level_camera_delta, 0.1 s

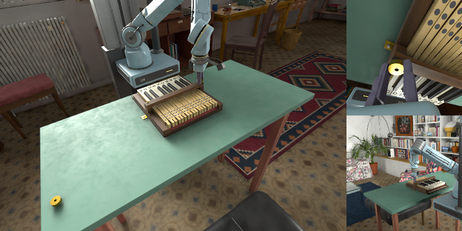R 86 389 709, 0 100 1, -36 0 -93, 24. Base. Camera 479, -5 63 78, 100 8 0

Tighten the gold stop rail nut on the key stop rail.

R494501503500556501495 B500500500
